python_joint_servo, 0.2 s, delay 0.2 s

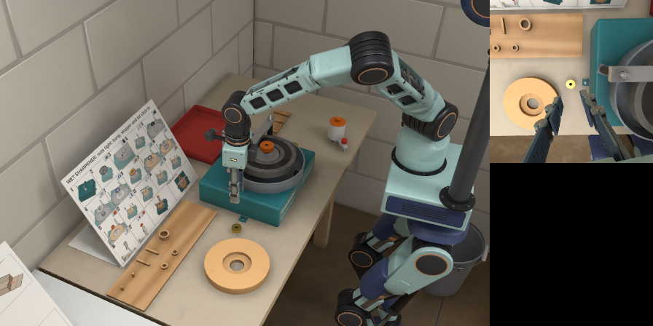R joints -58 42 -44 100 36 52 -8, 489 220 938, 1 0 -100, 12 -99 0, 36. Torso joints 380. Base. Camera 90 1328 2032, 25 -72 -64, -95 -33 1
arm.servo_j([-1.011, 0.732, -0.771, 1.745, 0.621, 0.911, -0.146])
arm.gripper.move(0.036)
torso.move(0.380)
base.move(0.000, 0.000, 0.000)

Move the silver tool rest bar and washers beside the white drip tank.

arm.servo_j([-1.074, 0.731, -1.054, 1.736, 0.703, 1.103, 0.590])
torso.move(0.381)
